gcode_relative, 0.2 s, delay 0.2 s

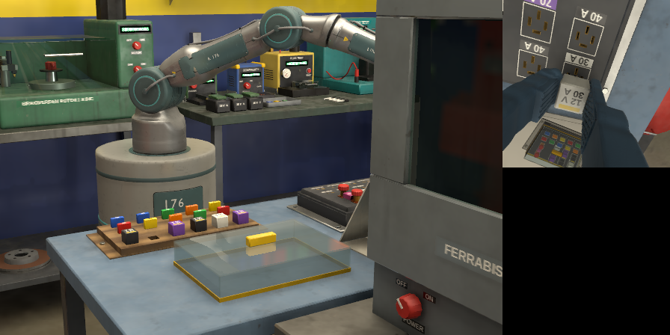R 607 459 80, 0 0 -100, 1 100 0, 27. Base. Camera 1811 -701 499, -85 48 -24, 49 87 0

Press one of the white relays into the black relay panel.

G91 G1 X0.0 Y0.4 Z-0.3 A0.0 B0.0 C0.0 S0.2
